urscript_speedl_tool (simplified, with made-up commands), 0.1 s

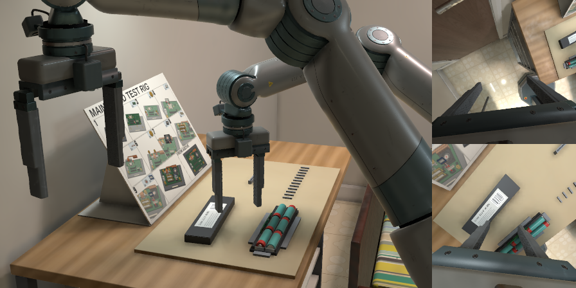R 42 535 1194, 0 100 0, 95 0 30, 79. L -194 292 764, 0 100 0, 59 0 81, 128. Base. Camera 599, 0 32 95, 100 1 0

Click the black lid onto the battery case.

right: speedl(in_tool([0.039, -0.068, -0.002, 0.00, -0.02, 0.69]), a=5)
right: rq_move(98)
left: speedl(in_tool([0.000, 0.000, 0.000, 0.00, 0.00, 0.00]), a=5)
left: rq_move(0)
set_base([0.000, 0.000, 0.00])
